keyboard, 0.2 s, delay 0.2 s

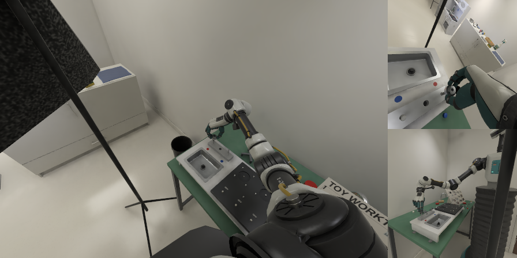R 113 615 575, -2 100 0, -98 -2 21, 23, tips 15 27 124, 24 65 125, 6 66 125, -10 43 56, -22 42 50. Base. Head -30 44. Camera 1568, 0 70 72, 100 0 0

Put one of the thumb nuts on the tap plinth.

> x15
